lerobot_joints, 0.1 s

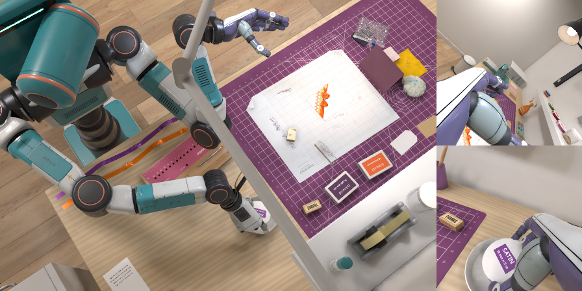R joints 96 -13 -94 54 56 -57 90, 659 266 78, 1 39 -92, 100 -8 -2, 43, tips 15 1 122, 15 85 113, 7 32 70, -8 29 64, -17 31 57. L joints 75 13 25 144 -45 -108 58, 358 501 448, 89 44 -12, 45 -89 10, 93, tips 15 10 122, 21 -103 119, 4 -105 123, -13 -106 119, -28 -101 98. Torso joints 256. Camera 782 30 1372, -27 19 -94, 57 82 0
{"right_j1.pos": 95.7, "right_j2.pos": -12.5, "right_j3.pos": -93.7, "right_j4.pos": 53.9, "right_j5.pos": 56.0, "right_j6.pos": -57.3, "right_j7.pos": 90.3, "right_grip.pos": 47, "right_thumb_x.pos": 14.5, "right_thumb_y.pos": 0.5, "right_thumb_z.pos": 121.6, "right_index_x.pos": 14.9, "right_index_y.pos": 85.4, "right_index_z.pos": 113.3, "right_middle_x.pos": 6.7, "right_middle_y.pos": 32.4, "right_middle_z.pos": 69.8, "right_ring_x.pos": -7.8, "right_ring_y.pos": 28.9, "right_ring_z.pos": 64.1, "right_little_x.pos": -17.1, "right_little_y.pos": 31.3, "right_little_z.pos": 56.6, "left_j1.pos": 75.2, "left_j2.pos": 12.6, "left_j3.pos": 25.3, "left_j4.pos": 143.7, "left_j5.pos": -44.9, "left_j6.pos": -107.9, "left_j7.pos": 57.6, "left_grip.pos": 100, "left_thumb_x.pos": 15.0, "left_thumb_y.pos": 9.7, "left_thumb_z.pos": 122.0, "left_index_x.pos": 21.3, "left_index_y.pos": -103.4, "left_index_z.pos": 119.1, "left_middle_x.pos": 4.0, "left_middle_y.pos": -104.9, "left_middle_z.pos": 122.9, "left_ring_x.pos": -12.6, "left_ring_y.pos": -105.6, "left_ring_z.pos": 119.4, "left_little_x.pos": -28.4, "left_little_y.pos": -101.5, "left_little_z.pos": 98.4, "t1.pos": 255.7}

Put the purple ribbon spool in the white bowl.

{"right_j1.pos": 93.6, "right_j2.pos": -13.7, "right_j3.pos": -94.4, "right_j4.pos": 51.4, "right_j5.pos": 54.3, "right_j6.pos": -55.4, "right_j7.pos": 90.3, "right_grip.pos": 30, "right_thumb_x.pos": 15.5, "right_thumb_y.pos": 14.5, "right_thumb_z.pos": 121.6, "right_index_x.pos": 16.1, "right_index_y.pos": 73.8, "right_index_z.pos": 111.9, "right_middle_x.pos": 6.7, "right_middle_y.pos": 32.4, "right_middle_z.pos": 69.8, "right_ring_x.pos": -8.0, "right_ring_y.pos": 29.1, "right_ring_z.pos": 62.7, "right_little_x.pos": -16.7, "right_little_y.pos": 31.3, "right_little_z.pos": 57.4, "left_j1.pos": 75.2, "left_j2.pos": 12.6, "left_j3.pos": 25.4, "left_j4.pos": 143.7, "left_j5.pos": -44.8, "left_j6.pos": -107.9, "left_j7.pos": 57.6, "left_grip.pos": 100, "left_thumb_x.pos": 15.0, "left_thumb_y.pos": 9.7, "left_thumb_z.pos": 122.0, "left_index_x.pos": 21.3, "left_index_y.pos": -103.4, "left_index_z.pos": 119.1, "left_middle_x.pos": 4.0, "left_middle_y.pos": -104.9, "left_middle_z.pos": 122.9, "left_ring_x.pos": -12.6, "left_ring_y.pos": -105.6, "left_ring_z.pos": 119.4, "left_little_x.pos": -28.4, "left_little_y.pos": -101.5, "left_little_z.pos": 98.4, "t1.pos": 255.7}
